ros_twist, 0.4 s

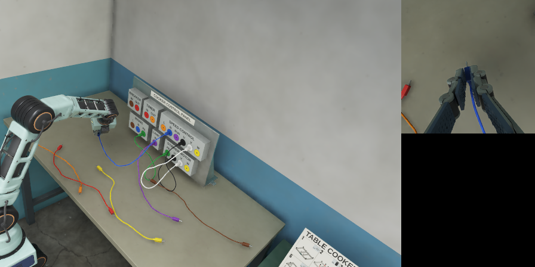R 567 231 96, 22 53 -82, 93 -38 1, 10. Base. Camera -176 -845 1072, 68 47 -57, 66 -72 20

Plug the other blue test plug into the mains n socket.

twist: {linear: {x: 0.059, y: -0.030, z: 0.006}, angular: {x: -0.22, y: 0.13, z: -0.67}}
gripper: {position: 0.000}
cmd_vel: {linear: {x: 0.000, y: 0.000}, angular: {z: 0.000}}
